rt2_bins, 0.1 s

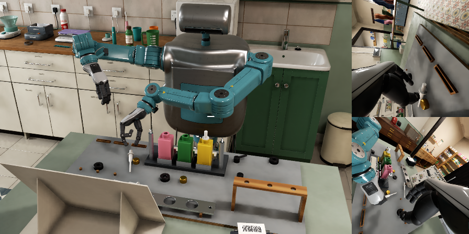R 463 -328 252, -1 1 -100, 71 70 0, 34, tips 15 22 124, 23 72 125, 6 71 125. L 458 -228 68, 60 21 -77, -34 94 0, 13, tips 15 -27 124, 16 -67 125, 7 -44 74. Base. Camera 1622 247 834, -86 -21 -46, -24 97 0

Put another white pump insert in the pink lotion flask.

0 128 128 128 128 128 128 167 128 128 128 128 128 128 128 128 128 128 128 128 128 128 128 221 128 128 128 128 128 128 128 128 128 128 128 128
